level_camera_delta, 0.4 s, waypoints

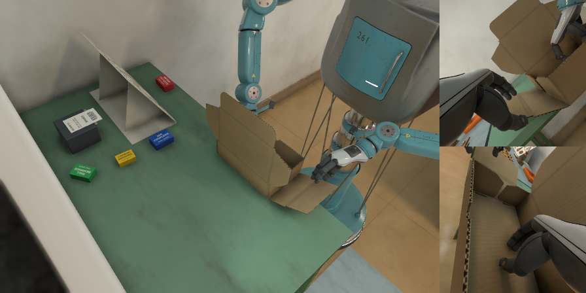R 119 833 711, 0 100 0, 1 0 -100, 26, tips 16 24 123, 21 65 124, 5 65 124. L 326 777 583, -48 85 -23, 74 53 42, 47, tips 16 -17 124, 21 -79 126, 4 -79 125. Base. Camera 849, 1 74 67, 100 -2 0

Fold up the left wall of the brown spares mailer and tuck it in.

R503515501499499500485t500508499i501499500m500500500 L511475425525488472503t500502500i500500500m500501500
